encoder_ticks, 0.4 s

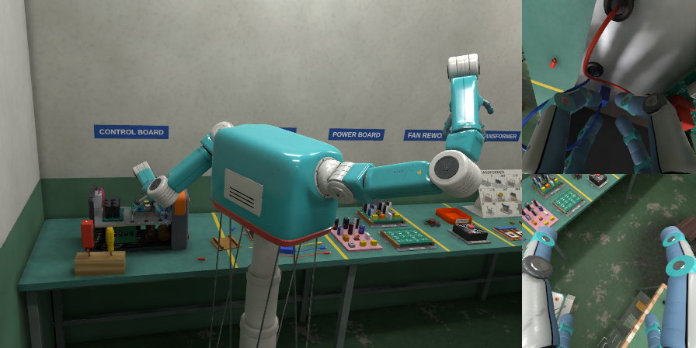R joints 31 107 29 102 -70 102 -33, 329 -453 792, 67 9 -74, -31 -87 -38, 126, tips 0 -73 123, 72 0 123, 0 72 123, -72 0 123. L joints -43 18 68 88 -109 95 59, -61 629 185, 39 -18 -90, -60 70 -40, 24, tips 0 18 123, 20 0 123, 0 -19 124, -20 0 123. Torso joints 662. Base. Camera -954 -1001 1011, 63 70 -32, 76 -65 8
2406,3263,2381,3203,1257,3204,1673,126,0,-73,123,72,0,123,0,72,123,-72,0,123,1557,2258,2826,3048,813,3133,2723,24,0,18,123,20,0,123,0,-19,124,-20,0,123,662,0,0,2048

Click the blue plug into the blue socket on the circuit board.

2406,3262,2382,3205,1256,3204,1674,126,0,-73,123,72,0,123,0,72,123,-72,0,123,1569,2226,2813,3094,744,3127,2905,7,0,9,123,12,0,123,0,-11,123,-12,0,123,663,0,0,2048
